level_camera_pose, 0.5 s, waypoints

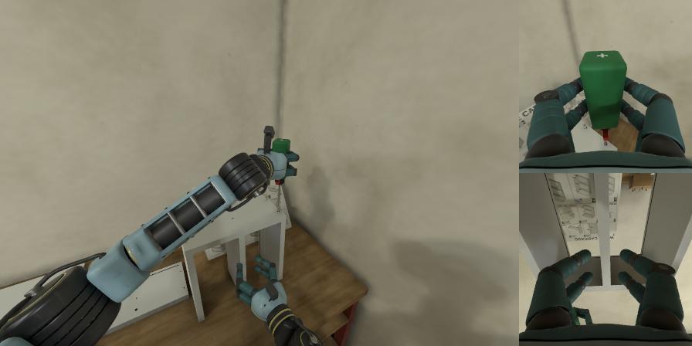R -27 459 388, -50 -2 87, -87 -3 -50, 38, tips 18 -27 131, 19 27 131, -19 27 131, -19 -27 131. L 63 188 522, 42 17 89, 90 2 -43, 34, tips 20 22 129, 19 -28 131, -19 -27 130, -19 23 130. Base. Head -10 24. Camera 644, 0 40 92, 100 0 0
R493615347450498587413497450038t500500500i500500500m500500500r500500500 L516547380542517589590502457034t500500500i500500500m500500500r500500500 B500500500 E500500

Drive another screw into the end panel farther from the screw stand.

R493615347450498587413496450038r500499500 L516550381543518589590502456019t499461476i499558453m499557453r499447456
